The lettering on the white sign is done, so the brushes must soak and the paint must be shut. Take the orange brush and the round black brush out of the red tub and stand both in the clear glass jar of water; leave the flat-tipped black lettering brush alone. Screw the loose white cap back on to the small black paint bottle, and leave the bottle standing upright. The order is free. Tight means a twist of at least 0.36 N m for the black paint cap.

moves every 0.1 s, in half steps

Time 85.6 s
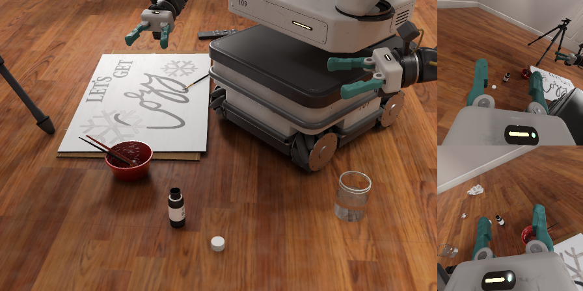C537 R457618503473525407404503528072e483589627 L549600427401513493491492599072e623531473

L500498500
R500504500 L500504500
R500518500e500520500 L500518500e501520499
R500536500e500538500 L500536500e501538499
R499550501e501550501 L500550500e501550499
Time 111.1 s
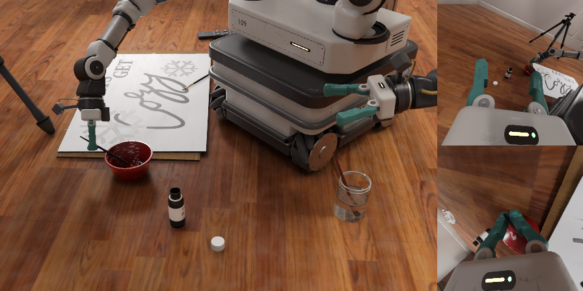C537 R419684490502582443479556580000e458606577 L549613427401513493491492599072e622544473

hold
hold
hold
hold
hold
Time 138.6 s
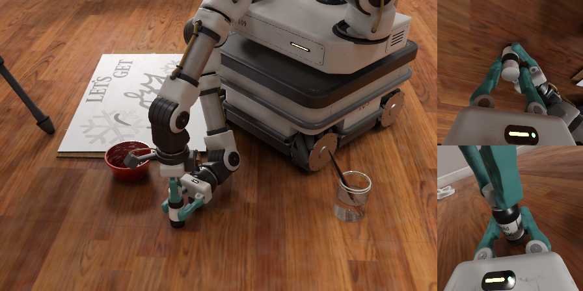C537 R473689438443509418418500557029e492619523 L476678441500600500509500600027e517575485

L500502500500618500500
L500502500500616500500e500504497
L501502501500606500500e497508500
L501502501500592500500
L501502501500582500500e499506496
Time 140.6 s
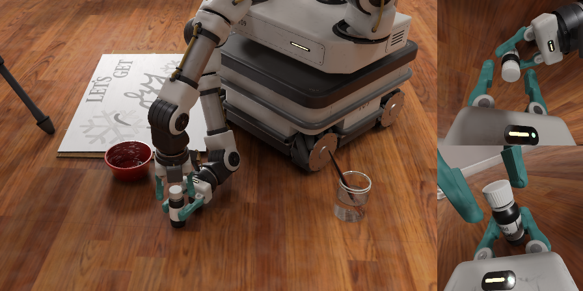C537 R473689438443509418418500557029e492619523 L476679441500600500599500516052e517576485

L501484501
R500498500500500500540 L501468501
R500498500500500500540 L501450501
R500498500500500500540 L507432504500500500520
R500498500500500500540 L517422512
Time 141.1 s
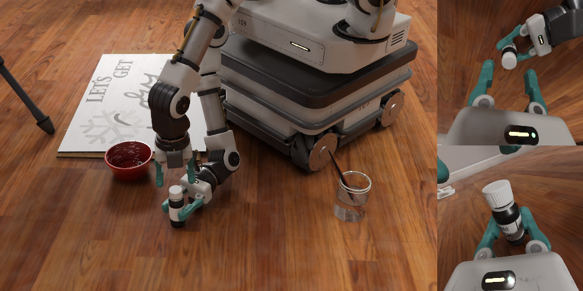C537 R473689438443509418418500557037e492619523 L477668442500600500599500516052e518569487

R504496504500500500540 L528420517
R508494511500500500524 L535420522
R517490526 L535430522
R528486540 L525450517
R535480550501500499500 L515470510
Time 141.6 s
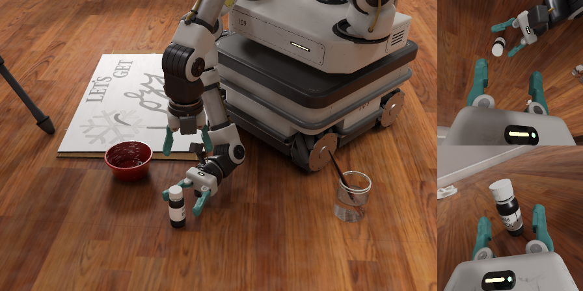C537 R478687444443509418418500557072e489616523 L483652446499600500599501516072e523552493

R535474553507500496500
R532466547513500490500
R529458541520500486500
R525452537526500483500
R524448533527500482500
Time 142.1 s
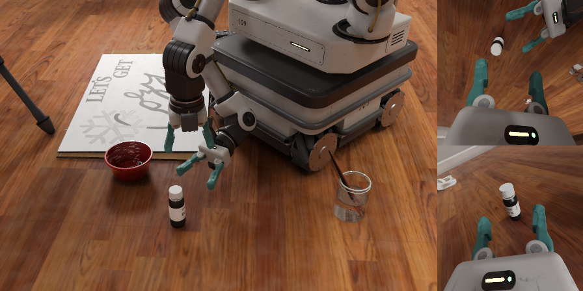C537 R485678455446528421418500557072e478603525 L484651447500600500599500516072e524551494

R519456529524500485500
R514468520519500488500
R508482511511500492500
R504490504
hold
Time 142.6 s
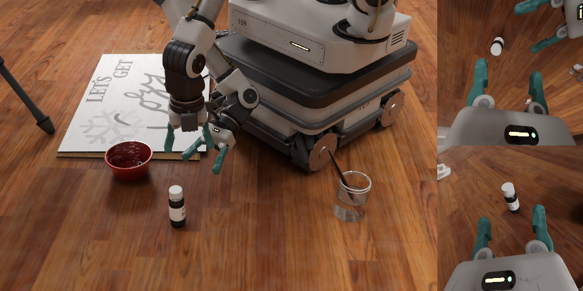C537 R488673459448541425418500557072e472592528 L484651447500600500599500516072e524551494

hold
hold
hold
hold
hold
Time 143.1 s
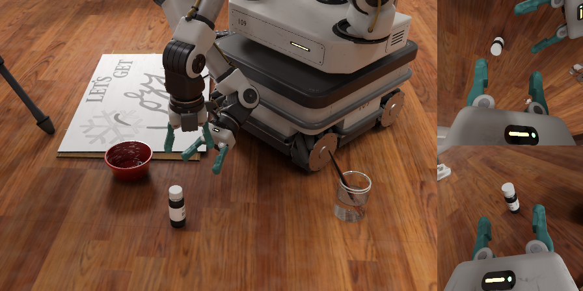C537 R488673459448541425418500557072e472592528 L484651447500600500599500516072e524551494

hold
hold
hold
hold
hold
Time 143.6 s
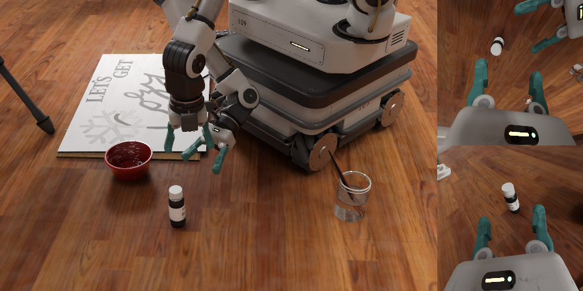C537 R488673459448541425418500557072e472592528 L484651447500600500599500516072e524551494

hold
hold
hold
hold
hold
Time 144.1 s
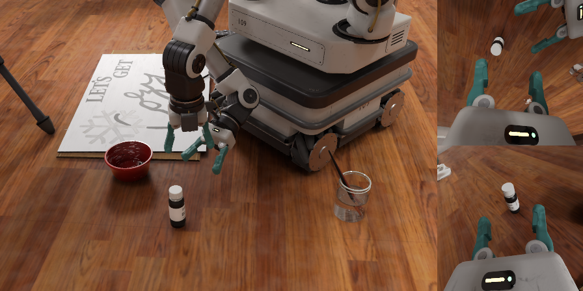C537 R488673459448541425418500557072e472592528 L484651447500600500599500516072e524551494

done
